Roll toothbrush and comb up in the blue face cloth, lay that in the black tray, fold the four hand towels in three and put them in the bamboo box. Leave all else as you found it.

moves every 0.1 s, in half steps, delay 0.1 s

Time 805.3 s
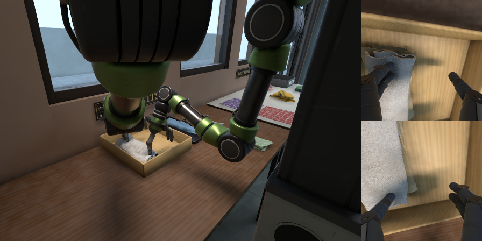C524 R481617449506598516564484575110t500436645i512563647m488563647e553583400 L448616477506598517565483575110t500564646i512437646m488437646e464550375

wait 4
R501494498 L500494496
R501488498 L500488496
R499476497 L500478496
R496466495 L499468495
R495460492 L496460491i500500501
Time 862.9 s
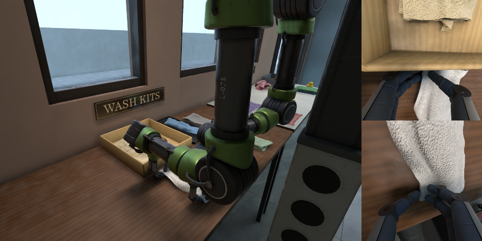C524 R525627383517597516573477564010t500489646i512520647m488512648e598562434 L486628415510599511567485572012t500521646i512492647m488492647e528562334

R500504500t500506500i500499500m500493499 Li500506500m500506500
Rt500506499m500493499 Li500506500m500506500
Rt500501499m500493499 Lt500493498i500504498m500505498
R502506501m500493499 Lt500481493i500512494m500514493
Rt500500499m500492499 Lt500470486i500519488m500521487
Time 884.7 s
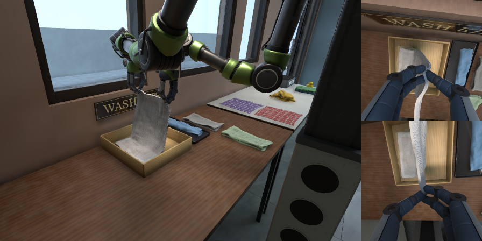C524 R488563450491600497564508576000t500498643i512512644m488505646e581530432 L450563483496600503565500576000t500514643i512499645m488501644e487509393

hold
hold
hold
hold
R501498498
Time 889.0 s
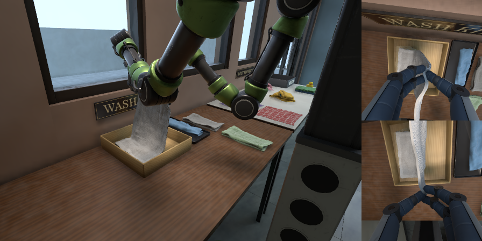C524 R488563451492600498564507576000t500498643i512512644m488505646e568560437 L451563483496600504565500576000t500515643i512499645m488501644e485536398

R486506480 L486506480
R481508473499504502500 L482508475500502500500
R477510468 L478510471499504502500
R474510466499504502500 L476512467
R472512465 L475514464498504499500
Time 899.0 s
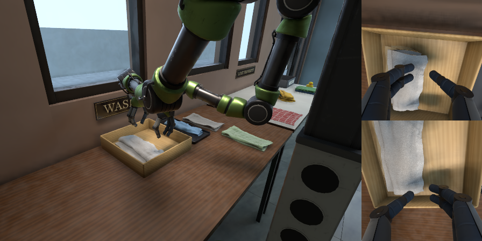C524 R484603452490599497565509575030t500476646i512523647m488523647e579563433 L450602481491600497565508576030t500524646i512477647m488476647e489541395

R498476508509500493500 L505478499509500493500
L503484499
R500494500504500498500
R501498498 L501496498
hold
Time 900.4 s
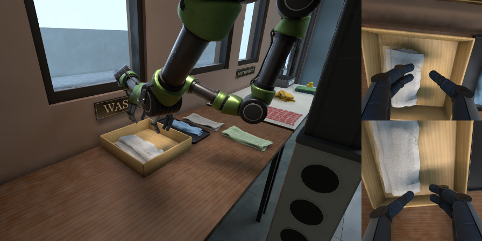C524 R483598454496600503565500576030t500476646i512523647m488523647e575562434 L451598481495600503565501576030t500524646i512477647m488476647e488542393

R487522483501500498500 L492522482502500497500
R483528478502502497500 L489528475
R479532473500502496500 L489532472500500496500
R477536472500502496500 L486536468501502494500
R475540471500500496500 L484538467
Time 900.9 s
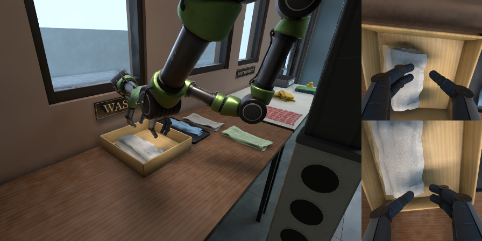C524 R480603451498600504566499575030t500476646i512523647m488523647e574562434 L449603478498600504565499576030t500524646i512477647m488476647e488544390

R476542470502500497500 L484542467503502495500
R478542471502500497500 L487542471503502495500
R480542474502502497500 L488542474501502494500
R483542481500502496500 L492540479
R490540485500500496500 L494538483500500496500
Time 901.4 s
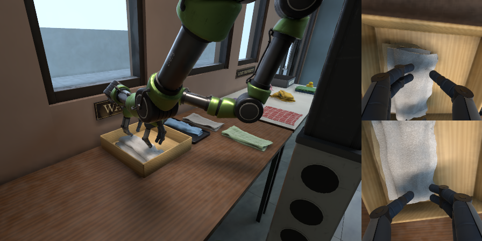C524 R475613445501600505566496575030t500476646i512523647m488523647e569561433 L446613471502600505566495575030t500524646i512477647m488476647e485545387

R494536490500500496500 L498534487
R497528493 L499528490
R499518495
L500506496
hold
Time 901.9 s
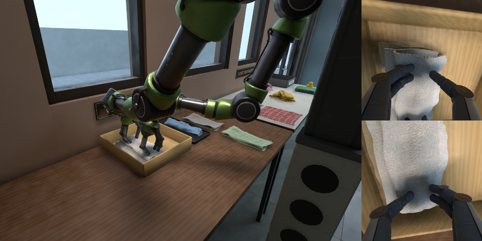C524 R473620443504600505566493575030t500476645i512523647m488523647e567560433 L445620469504600505566493575030t500524646i512477646m488477646e484544387

R503500499
Rt500499500
hold
Li500499501
Lm500500501
Li500498501
Rt500499501
Li500498500m500499500
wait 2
Rt500498500 Li500498500
R501502498 L503500499501500498500
Li500497501
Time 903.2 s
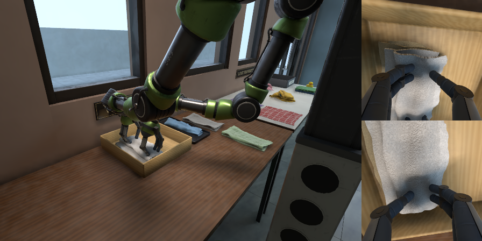C524 R473620443504600505566494575030t500476646i512523647m488523647e567560433 L445620469504600505566493575029t500524646i512478646m488477647e484544387

L501500498
L501502498
hold
L501500498
Rt500499500 Li500499500
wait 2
R501500498
R500500496 L499500495
R499500495 L498500492
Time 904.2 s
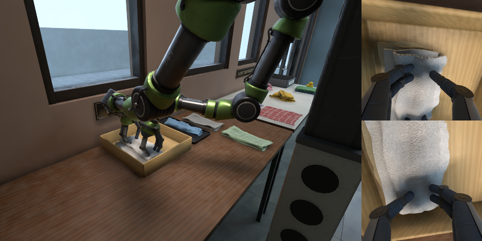C524 R473621443504600505566494575030t500476645i512523647m488523647e567560433 L445620469505600506566493575030t500524646i512477646m488477647e483543387

R497500493t500499501 L496500491
R495500492 L494500490
R495502492 L493500491
R495502492 L494502490m500498501
R495500492 L496502491i500498501
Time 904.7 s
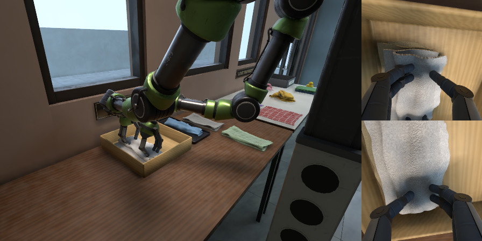C524 R472621442504600505566494575029t500476646i512523647m488523647e566560433 L443620467505600506566492575029t500524646i512477646m488478646e483544387

R495500492 L496500491
R495500492t500498500 L496500491
R495500492 L496500491
R497500493t500497500 L496502491
R497502493 L495502492
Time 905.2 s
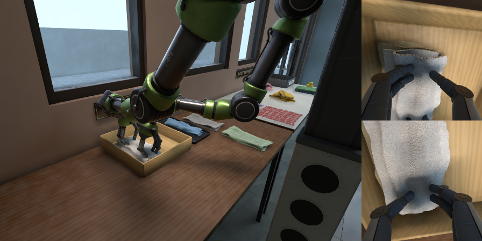C524 R471621440504600505566494575029t500477645i512523647m488523647e565560433 L442621466505600506566492575030t500524646i512477647m488477647e483544386

hold
Rt500498501
Lm500497500
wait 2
R503500499 L501500498
R504500500 L503500499
R505500503 L505500503m500497501
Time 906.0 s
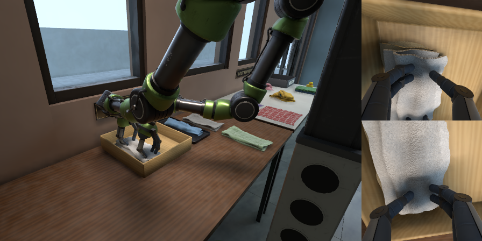C524 R470621440504600505566494575030t500476646i512523647m488523647e565560433 L442621465505600506566493575029t500524646i512477647m488477646e482544385

R506500506 L507500504
R508500507 L508500507
R508502507 L508500507
R509500508t500501500 L509500508
R509500508 L509500508
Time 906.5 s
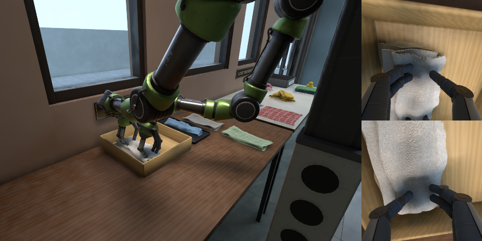C524 R471621441504600505566494575032t500474646i512523647m488523647e565560433 L442621466505600506566493575032t500524646i512475647m488475647e483544386

R508500507 L509500508i500501500m500501500
Rt500502500
Rt500502499 Li500502500m500502500
Rt500502499 Lm500503500
Rt500502499 L504500500i500503500
hold
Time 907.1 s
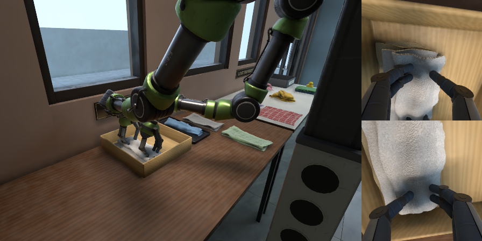C524 R472621442504600505566494575030t500476645i512523647m488523647e566560433 L443621467505600506566493575031t500524646i512476647m488476647e483544387

Li500502499m500502500
Rt500501500 Li500502499m500502500
R504498500t500504500i500497500m500497500 L503498502500500500500t500497500i500504500m500504500
R506492501499500502500t500510497i500492498m500492498 L505492503498500503500t500490497i500508498m500508498
R510484503497500505500t500520492i500483494m500483494 L508486507497500505500t500481493i500515496m500515495
R515478506492500509500t500526488i500478492m500478492 L510480511492500509500t500478490i500518493m500518493
R518476509489500514500t500516493i500486495m500486495 L511478516490500513500t500488496i500511497m500511497
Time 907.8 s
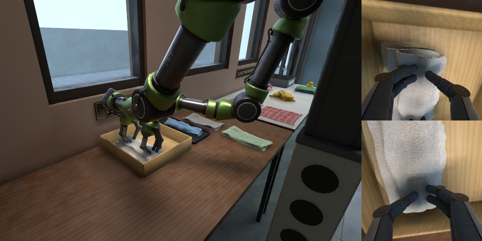C524 R473620442502600504566496575006t500489641i512512644m488513644e567561433 L444619468503600504566495575008t500512642i512487644m488487644e484544387

R521478512486500515500t500503501i500496500m500496500 L514478523486500515500t500499501i500502500m500502500
R525482513484500516500t500498503i500499502m500500502 L517482526485500517500t500502503i500499502m500500502
R526488515481498517500t500496503i500501502m500502502 L518486529485500517500t500503502m500499501
R529492515481498517500t500496503 L518490529485500517500t500504502i500498501
R527494516483500518500t500496502i500501501m500502501 L519492530484500516500t500512503i500490502m500490502
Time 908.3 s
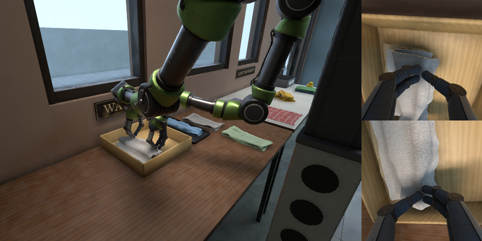C524 R478616445489599490565514574001t500491642i512509645m488509644e577562433 L447616474490599492566512574003t500510643i512490645m488489645e487542393

R527494514484500516500t500496502i500502501m500503501 L519492530484500516500t500511503m500491502
R518494509488500512500t500490503i500510502m500510502 L514494520488500512500
R510496503t500490502i500510501
hold
hold
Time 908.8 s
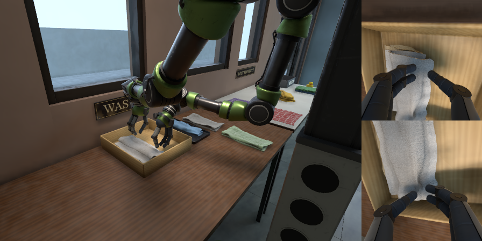C524 R481615447482597482564525573021t500480645i512518646m488518646e581563432 L449615478483597485564523573023t500521645i512481646m488481647e488538399

R503500502t500499500 L504498500
R508500507 L507500504501498503500
R513500513499498497500 L512502507500496504500
R517500515499496497500 L514504508500496507500
R519502516499496497500 L514506508500496507500
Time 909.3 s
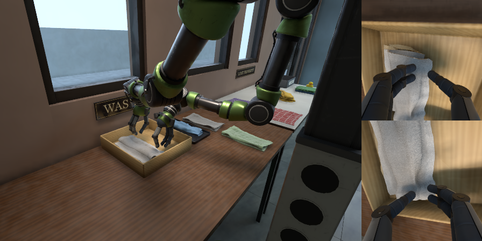C524 R483615449483597482563525573023t500479645i512520646m488519646e581563432 L450615479481597484563524574023t500521645i512480646m488481647e490538400

R517506515499496497500 L514508508501496505500
R513514513499496497500 L510514506501496503500
R511518509 L505518503
R507524504 L503522499
R503526502 L501522498
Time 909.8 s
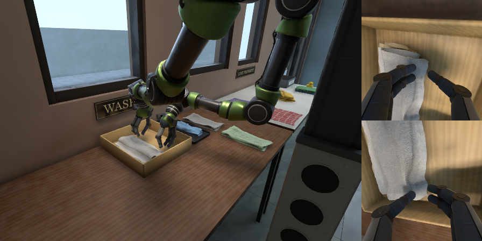C524 R486617452485597481562525575023t500479645i512520646m488519646e581563433 L452618481479596484560526575023t500521645i512480646m488481647e491537401

R503526499 L501522498
R501524498 L499520497
R501522498 L500516496
R501518498 L502512497
L502506497
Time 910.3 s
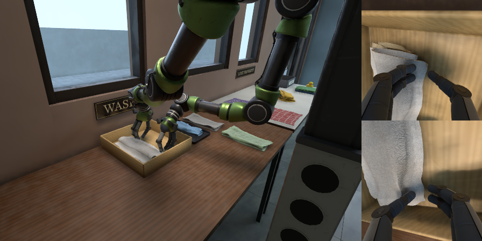C524 R486623452485597481562524575023t500479645i512520646m488519646e580563433 L452623481479596484560526575023t500521645i512480646m488481647e489535403

hold
hold
Lm500499500
hold
R499498497 Li500499501
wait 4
R499500497 L499500497
R499502497 L499502497
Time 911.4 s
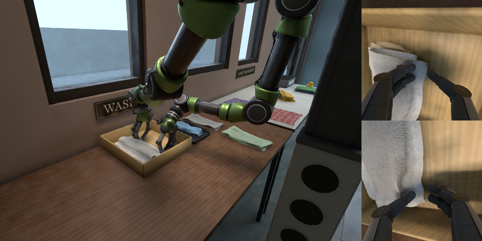C524 R486624452485597481562524575023t500479645i512520646m488519646e580563433 L452624480479596484560526575023t500521645i512480647m488480646e489534404

R499504497 L499504497
R499504497 L500504496
R499504497 L500504496
L500504496
R502504497 L500504496i500501500
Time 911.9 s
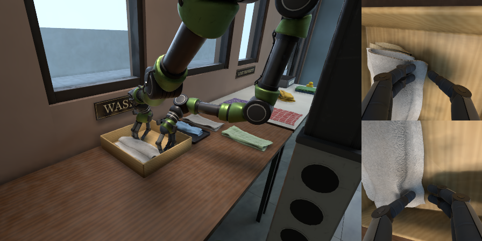C524 R486625452485597481562524575023t500479645i512520646m488519646e580563433 L452625481479596484560526576024t500521645i512480647m488480646e489533405

L500504496
Lm500499501
R499500497 Li500500499
hold
Lt500501500
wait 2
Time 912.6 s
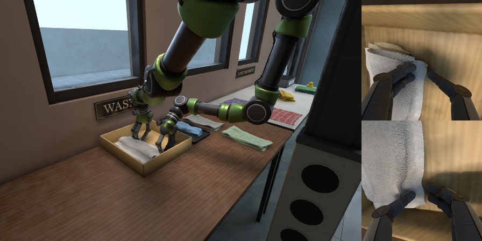C524 R486626452485597481562524575023t500479645i512520646m488519646e580563434 L452626480479596484560526575023t500520645i512480646m488480647e488532405

R501500498504500498500 L500500496503500499500m500501500
R499500497509500493500 L500500496505500496500i500499501
R498500496513500489500 L499502495509500493500t500502501
R498502496517500487500 L499502495510500492500m500500499
R498502496515500486500 L500502493510500492500
R500502496513500489500 L500502496509500493500
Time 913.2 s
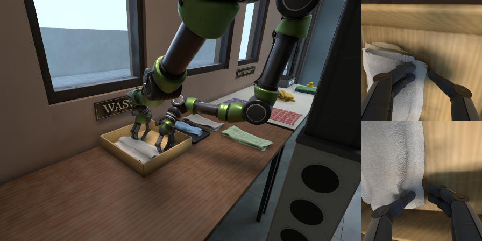C524 R485626451490599487563516576023t500479645i512520646m488519646e579563433 L451626480482598488561521576023t500521645i512480647m488481647e488534403

hold
R501502498 L502502497
Rt500500501
hold
hold
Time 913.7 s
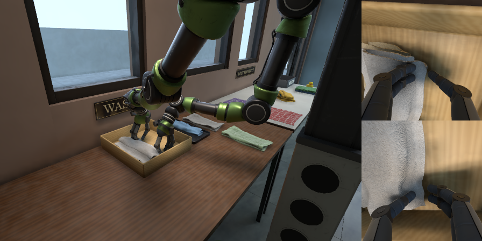C524 R485626451494600493564509577023t500479645i512520646m488519646e578563433 L451626480485598492562516577024t500521646i512480647m488480646e488536401

hold
Lm500499501
R503504499 L502504497
hold
Lt500501500
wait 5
R501504498501500498500t500506499i500496500m500496500 Lt500496500i500505500m500505500
hold
Rm500496500 Lt500495500i500505500m500505500
Rt500505500i500496500m500496500 Lt500496500i500505500m500505500
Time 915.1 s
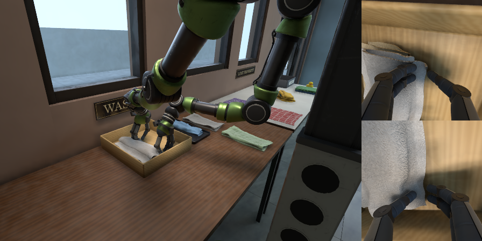C524 R485626451494600493564509577018t500482645i512517646m488517646e578563433 L451626480485598492562516577019t500519645i512483647m488482647e488536401

Ri500496500m500496500 Lt500496500i500505500m500505500
Rt500504500i500496500m500496500 L502504497t500496500i500505500m500505500
Rt500505500i500496500m500495500 Lt500496500i500505500m500505500
R503506499i500496500m500495500 Lt500496501i500505500m500506500
Rt500505500i500496500m500495500 L500504496t500496501i500506500m500506500
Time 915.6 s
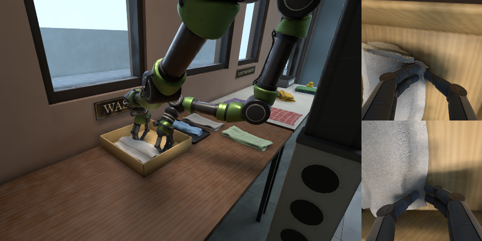C524 R485626451495600493564509577008t500487645i512512646m488512647e578563433 L451626480485598492562516577007t500513645i512488647m488488647e488536401

Rt500499500i500495500m500495500 Lt500495500i500506499m500506499
R503504502t500499500i500495500m500494500 Lt500494499i500507499m500507499
Ri500495500m500494500 Lt500498499i500507499m500507499
R503506499i500495500m500493499 Lm500507499
R501506498i500495500m500492499 Li500507499m500502499
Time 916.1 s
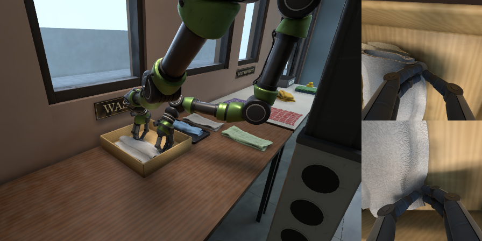C524 R485626451495600493564509577003t500487646i512507647m488508648e578562433 L451626480485598492562516577000t500510646i512493647m488493648e487535401

Ri500495500 Lt500488495i500509496m500510495
R503504499t500511495i500492496m500490495 Lt500477489i500516491m500517491
Rt500522489i500484491m500483490 Lt500470482i500523486m500524486
Rt500529483i500480487m500477485
Rt500524486m500481488
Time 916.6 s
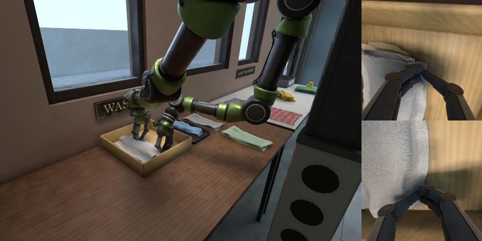C524 R485626451495600493564509577000t500494643i512499644m488499645e578563433 L451626480485598492562516577000t500508645i512495647m488495647e487535401

R500502500
Rt500519489i500484491m500483490 Lm500523487
R501504498
hold
L502506497
